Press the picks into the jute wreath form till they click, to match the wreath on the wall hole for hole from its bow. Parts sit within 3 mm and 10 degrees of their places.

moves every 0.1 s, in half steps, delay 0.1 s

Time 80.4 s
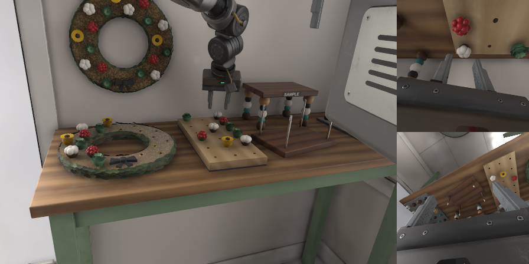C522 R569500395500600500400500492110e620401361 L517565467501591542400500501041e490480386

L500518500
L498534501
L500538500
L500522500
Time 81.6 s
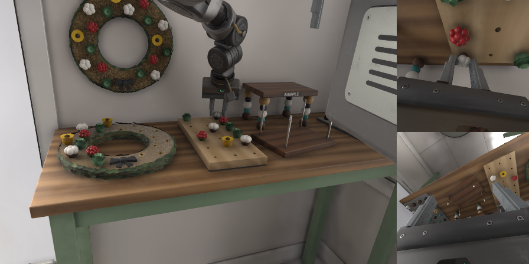C522 R569500395500600500400500492110e620401361 L517571467501591542400500501027e491484386

hold
L500494500
L500470500
L496444497
L474438488500496500500
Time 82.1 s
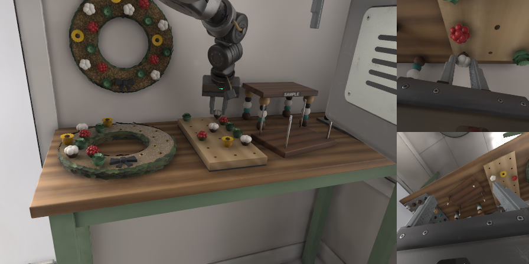C522 R569500395500600500400500492110e620401361 L517564467501591542400500501027e490481386

L450452475500492500500e437456486
L422468465500488500500
L406476457500488500500
L395484454498486501500
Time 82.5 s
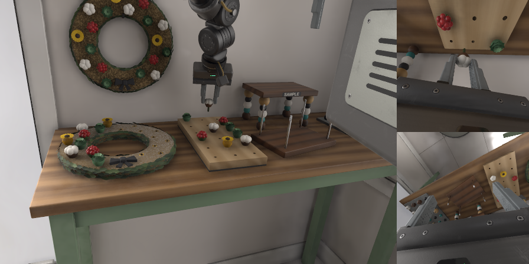C522 R569500395500600500400500492110e620401360 L504558461498590543400500495027e475474382

L397488453497486499500
L397492453497486499500e417486458
L397494453500484500500e419484453
L396496451500484500500
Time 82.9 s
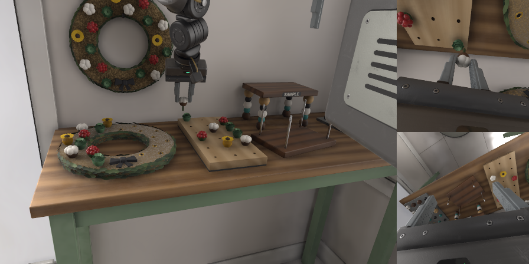C522 R569500395500600500400500492110e620401360 L482556451493591542401500484027e458471374

L396498451500484500500
L394500452500486500500
L394502452500486500500
L396504451500486500500e438500446
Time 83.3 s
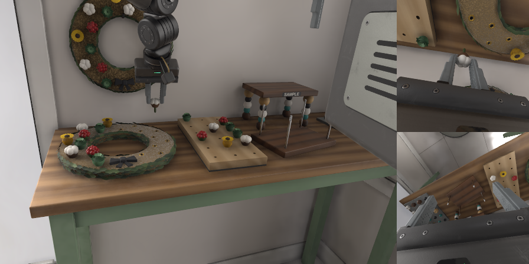C522 R569500395500600500400500492110e620401360 L461556441489591541403500474027e444472363

L402506455500486500500e448494448
L419508462498488501500e461496457
L442512473498492501500
L469506486
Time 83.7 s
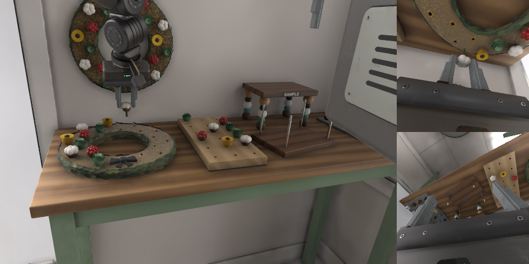C522 R569500395500600500400500492110e620401361 L448558435487591540405500468027e436471355

L488504495501498502500
L500500500
hold
hold
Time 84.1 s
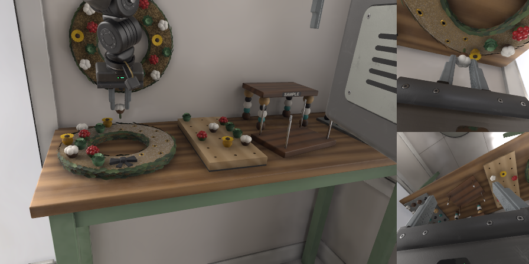C522 R569500395500600500400500492110e620401361 L447558435486591540406499467027e435472354

hold
L498526501
L498550501
L498558501
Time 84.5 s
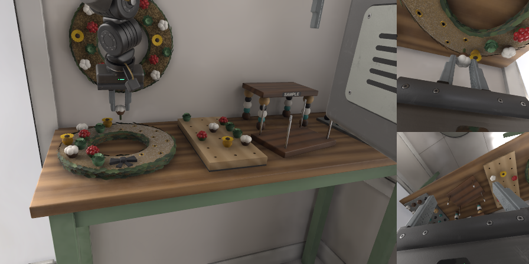C522 R569500395500600500400500492110e620401361 L446563435486591540406499467027e436474355

L500546500
L500536500
L501532497
L502522499
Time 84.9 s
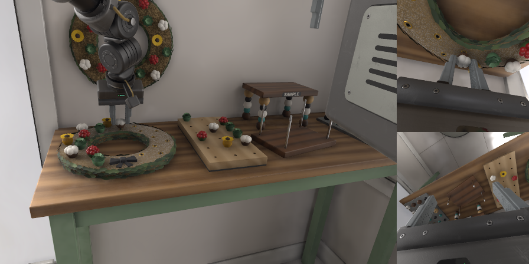C522 R569500395500600500400500492110e620401361 L446571435485590540406499467027e437479356

hold
L500500500
L500492500
L500490500
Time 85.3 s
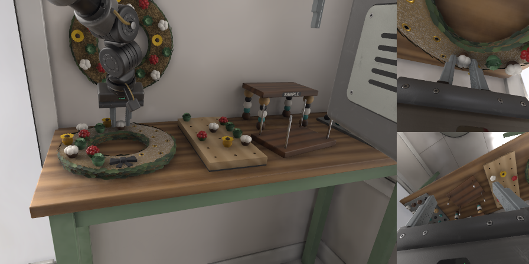C522 R569500395500600500400500492110e620401361 L446571435486591540406499467027e436479356

hold
hold
hold
hold
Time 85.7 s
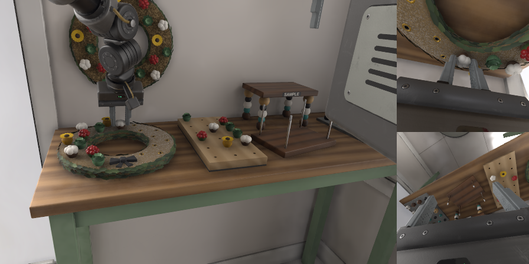C522 R569500395500600500400500492110e620401361 L446570435486591540406499467027e436479356

hold
L500498500
L502500499502500499510
L502500499500500500509
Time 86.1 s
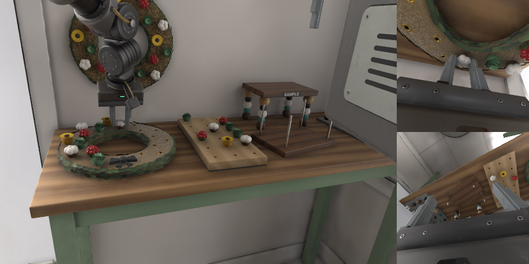C522 R569500395500600500400500492110e620401361 L446570435486591540406500467027e436479356

L502498499500500500500
hold
L501496497
L499476498e496482497
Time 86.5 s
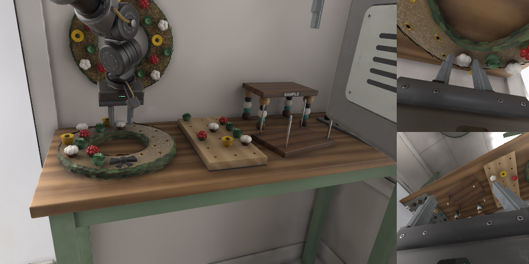C522 R569500395500600500400500492110e620401361 L446570435486591540406500467036e436479356

L504456500500500500504e494470496
L533460508500506500500e507472510
L568482516500512500500
L600498527500516500500
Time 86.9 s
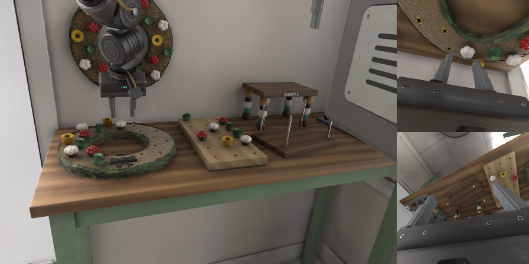C522 R569500395500600500400500492110e620400361 L452564436487590541404500471040e438475357

L618504531500518500500
L627502536500520500500e561502557
L628502533500522500500e563500556
L628500533500522500500e567500554
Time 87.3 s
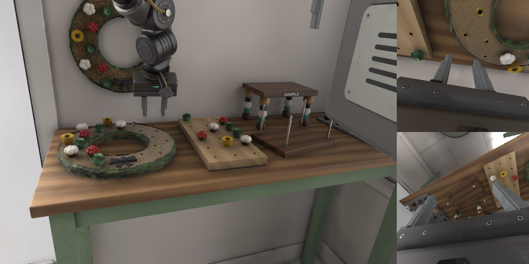C522 R569500395500600500400500492110e620401361 L478564443493591542401500485040e448475367

L628500533500522500500e575506552
L628500533500522500500e578504551
L625502532500522500500e586506547
L625500532500520500500e586502545
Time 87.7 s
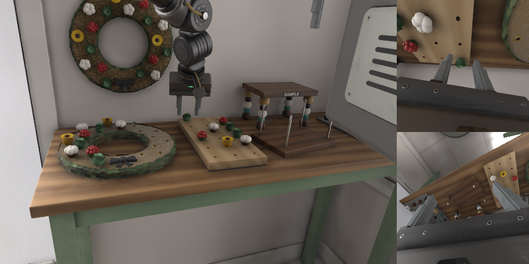C522 R569500395500600500400500492110e620401360 L499565449499591542400500498040e463476377

L622498531500520500500
L602500526500516500500
L573502518499512498500
L538500510
